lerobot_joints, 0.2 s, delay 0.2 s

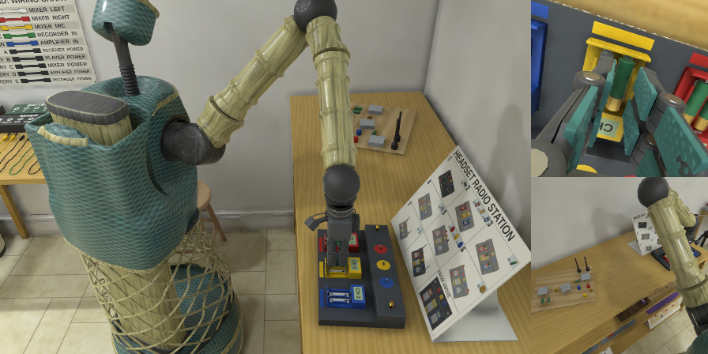R joints 152 33 -113 123 52 -51 -85, -79 -739 67, 0 -1 -100, 92 39 0, 19. Torso joints 513. Base. Camera -880 -1000 901, 71 41 -57, 47 -88 -5
{"j1.pos": 152.4, "j2.pos": 32.5, "j3.pos": -112.6, "j4.pos": 122.5, "j5.pos": 51.6, "j6.pos": -51.3, "j7.pos": -85.2, "grip.pos": 17, "t1.pos": 512.8, "forward.pos": 0.0, "left.pos": 0.0, "turn_left.pos": 0.0}

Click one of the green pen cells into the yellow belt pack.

{"j1.pos": 152.4, "j2.pos": 32.6, "j3.pos": -112.7, "j4.pos": 122.3, "j5.pos": 51.2, "j6.pos": -51.8, "j7.pos": -85.0, "grip.pos": 0, "t1.pos": 512.8, "forward.pos": -0.1, "left.pos": 0.0, "turn_left.pos": 0.0}
